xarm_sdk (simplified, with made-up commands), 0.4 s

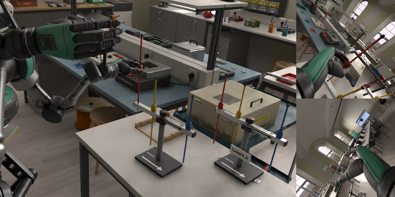R 441 -199 681, 76 63 15, 62 -77 10, 96, tips 15 -12 123, 21 106 124, 4 106 125, -13 107 122, -28 104 102. L 504 338 395, 94 26 -22, 26 -97 -2, 18, tips 15 -31 124, 23 -63 125, 6 -64 125, -10 -43 56, -22 -41 51. Base. Camera 558 -868 822, 0 91 -42, 100 4 7
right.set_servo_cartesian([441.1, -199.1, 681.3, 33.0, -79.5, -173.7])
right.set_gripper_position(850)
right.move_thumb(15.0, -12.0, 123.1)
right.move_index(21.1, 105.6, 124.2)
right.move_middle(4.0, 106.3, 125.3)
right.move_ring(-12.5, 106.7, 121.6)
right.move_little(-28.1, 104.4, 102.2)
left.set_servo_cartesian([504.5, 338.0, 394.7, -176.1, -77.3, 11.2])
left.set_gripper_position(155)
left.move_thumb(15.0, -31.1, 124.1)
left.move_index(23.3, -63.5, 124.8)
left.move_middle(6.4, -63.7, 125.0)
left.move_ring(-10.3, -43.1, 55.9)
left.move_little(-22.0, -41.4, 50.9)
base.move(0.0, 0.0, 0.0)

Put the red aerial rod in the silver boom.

right.set_servo_cartesian([441.0, -198.7, 681.5, 33.1, -79.5, -173.8])
left.set_servo_cartesian([503.7, 338.6, 328.3, -178.8, -77.1, 13.8])
left.set_gripper_position(21)
left.move_thumb(15.4, -39.2, 122.1)
left.move_index(23.1, -59.9, 123.8)
left.move_middle(6.2, -59.8, 123.6)
left.move_ring(-10.4, -43.4, 55.8)
left.move_little(-21.5, -41.2, 51.0)
base.move(0.0, 0.1, 0.0)
